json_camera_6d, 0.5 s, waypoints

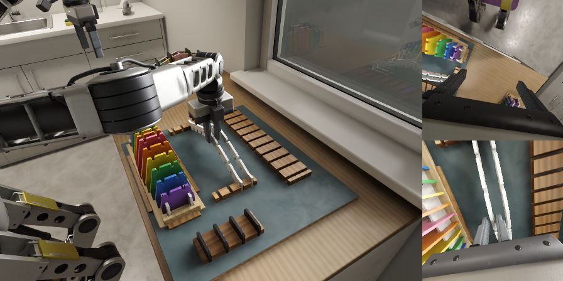R 5 -11 729, 6 79 62, 89 -32 33, 16. L -358 -275 767, 5 79 61, -64 -44 63, 110. Base. Camera 528, -5 -79 -61
{"right": {"position": [0.005, -0.011, 0.729], "rotation": [-0.458, -0.527, 0.716, 0.887, -0.323, 0.330], "gripper": 0.016}, "left": {"position": [-0.358, -0.275, 0.767], "rotation": [-0.765, 0.427, -0.482, -0.642, -0.443, 0.626], "gripper": 0.110}, "base": [0.000, 0.000, 0.000]}

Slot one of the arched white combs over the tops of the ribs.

{"right": {"position": [0.005, -0.006, 0.733], "rotation": [-0.458, -0.526, 0.717, 0.887, -0.321, 0.331], "gripper": 0.016}, "left": {"position": [-0.358, -0.276, 0.767], "rotation": [-0.765, 0.427, -0.482, -0.642, -0.443, 0.626], "gripper": 0.110}, "base": [0.000, 0.000, 0.000]}
